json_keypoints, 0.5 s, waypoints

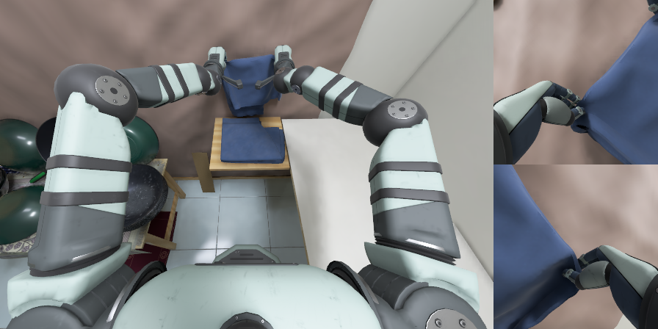R 790 -124 307, 74 -15 -65, 67 4 74, 0, tips 22 37 103, 17 51 107, 7 46 105, -11 40 102. L 779 86 307, 74 -7 -67, -67 -2 -74, 0, tips 13 -38 102, 19 -51 106, 1 -48 105, -10 -43 103. Base. Head 0 57. Camera 126 0 628, 54 0 -84, 0 -100 0
{"right": {"points": [701.3, -105.9, 385.2, 783.5, -124.5, 299.2, 796.8, -123.7, 314.1], "thumb": [21.7, 36.5, 102.6], "index": [17.4, 51.4, 106.6], "middle": [7.0, 45.6, 105.0], "ring": [-10.6, 40.5, 102.3]}, "left": {"points": [690.0, 93.7, 386.9, 772.6, 85.5, 299.7, 785.9, 85.8, 314.5], "thumb": [13.2, -38.1, 102.4], "index": [18.5, -50.5, 106.1], "middle": [1.5, -47.5, 105.2], "ring": [-10.5, -42.6, 102.7]}, "base": [0.0, 0.0, 0.000], "head": [-0.001, 1.000]}

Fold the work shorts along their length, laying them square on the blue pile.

{"right": {"points": [703.7, -102.3, 385.5, 786.7, -120.5, 300.2, 799.9, -119.9, 315.2], "thumb": [19.0, 72.0, 77.8], "index": [16.0, 21.4, 91.6], "middle": [4.0, 34.6, 98.1], "ring": [-10.6, 41.2, 102.2]}, "left": {"points": [693.0, 98.2, 387.3, 775.8, 90.0, 300.2, 789.1, 90.3, 315.1], "thumb": [18.8, -71.5, 79.0], "index": [16.1, -24.0, 92.6], "middle": [4.0, -34.5, 98.3], "ring": [-10.1, -42.4, 101.8]}, "base": [-0.1, 0.0, 0.000], "head": [0.002, 1.000]}
